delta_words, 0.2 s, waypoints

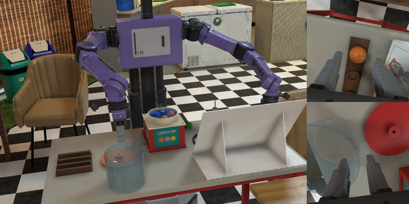R -158 611 1225, 0 100 0, -19 0 98, 30. L 491 711 1462, 0 100 0, 19 0 -98, 52. Base. Camera 770, -2 36 93, 100 5 0

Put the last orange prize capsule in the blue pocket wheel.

R right 0 L left 1 down 22 tipaway 0 B500500500
